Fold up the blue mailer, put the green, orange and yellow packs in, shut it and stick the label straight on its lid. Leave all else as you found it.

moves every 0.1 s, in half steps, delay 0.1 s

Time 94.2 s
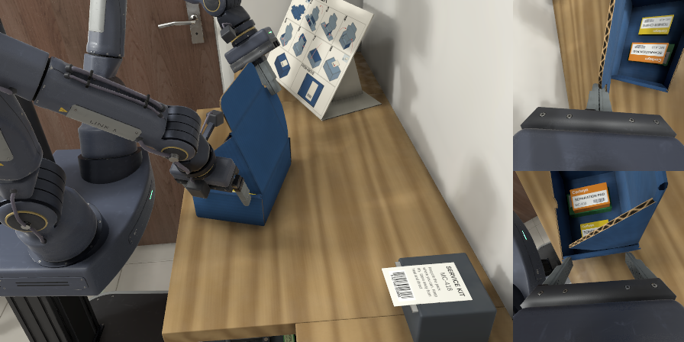C535 R470649440516589543593501464100e400550398 L502621497544583466416552518000e411552555

L548510518
L552512504
L554512492
L552510484
L547508482
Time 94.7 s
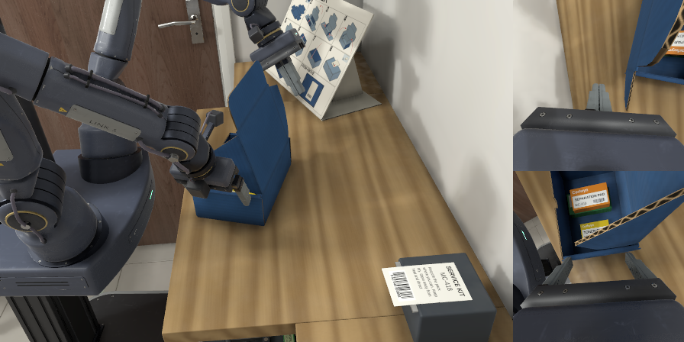C535 R470649440516589543593501464100e400550398 L518624497543583465416551518000e425556554

L527506488
hold
hold
hold
hold
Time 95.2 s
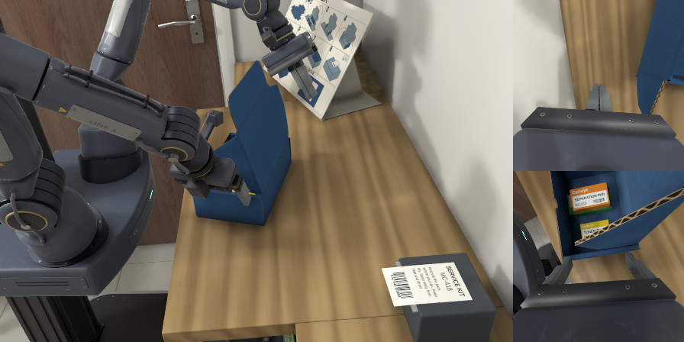C535 R470649440516589543593501464100e400550398 L520625496543583465416551518000e428558553

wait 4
L498498501
hold
hold
hold
R493492508501490497470 L494504501498502508500
R487486514501482497500 L490508503493502517500
R481490515 L489508506492502520500
R474498511499496498500 L488508504492504520500
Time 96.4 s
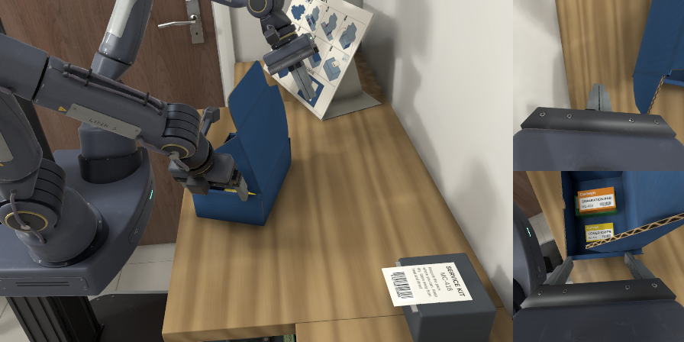C535 R467647443514588545596500472076e398549398 L519627496533586461411542517000e431560554

R480504506 L488508504491504518500
R492510502 L488510504493504517500
R498516501498500501500 L488508504494504519500
R497518499495500503500 L488506502492504520500
R497520499485500506500 L487508505492504520500
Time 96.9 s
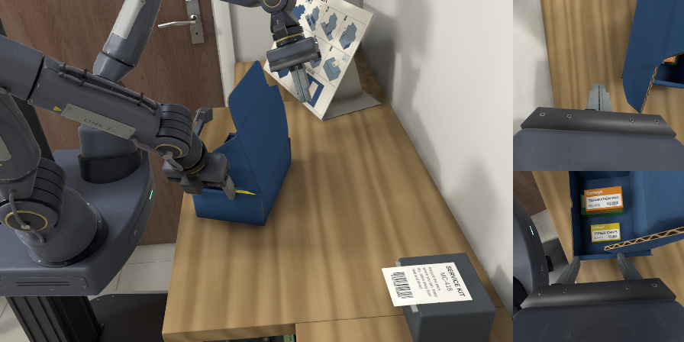C535 R465648443513589543596500472070e398549398 L516629497515587454405526518000e436564556

R497522499475500509500 L487510505491506518500
R497522499471500509500 L484508504491506518500
R497522499469500510500 L481506503492506520500
R497522499467500511500 L481504503492506520500
R497522499469500510500 L481504503493506517500
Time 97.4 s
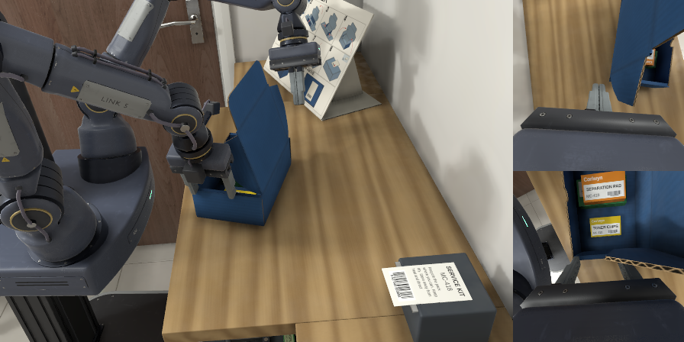C535 R465648444507597522596500472070e402549402 L512631499499585448403512522000e441569558

R497522499480500506500 L474502507495502507500
L464504510496498497500
L459504513
L459508513501498497500
L459510508500498496500
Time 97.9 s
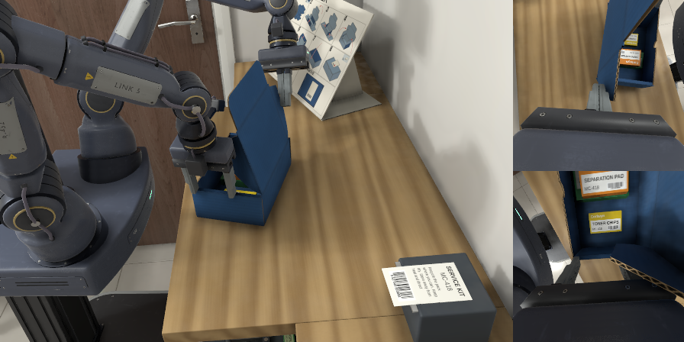C535 R465648444504599515596500472070e404549404 L502633502499584445403512521000e434565562

L459510504499496494500
L460508492498494492500
L464504483496492488500
L476500485
hold
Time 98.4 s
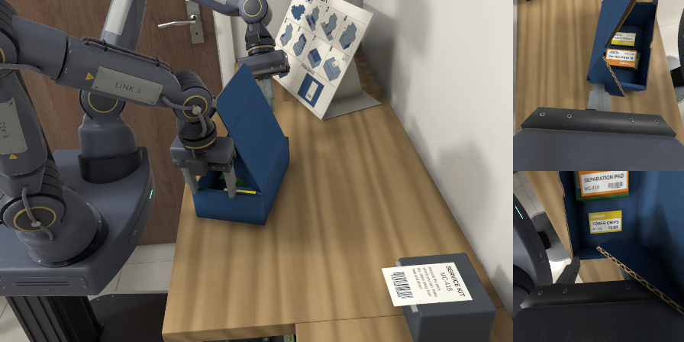C535 R465648444504599515597500474070e404549404 L495635501509583444403520515000e423560563

hold
hold
hold
hold
hold
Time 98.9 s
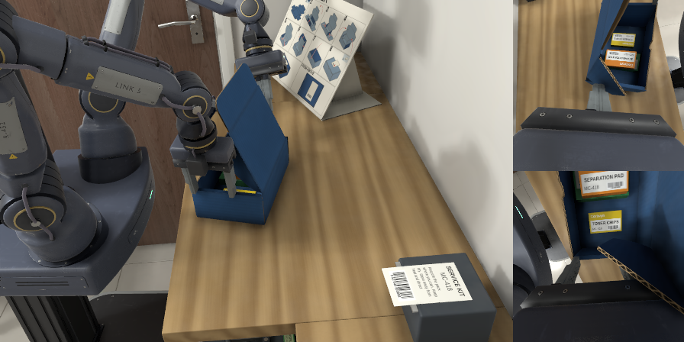C535 R465648444504599515597500474070e404549404 L495635500508583444403520515000e423560563

L479502486502494490500
L465502476505488479500
L468492469509486475500
L482480462513488473500
L499470460515490474500
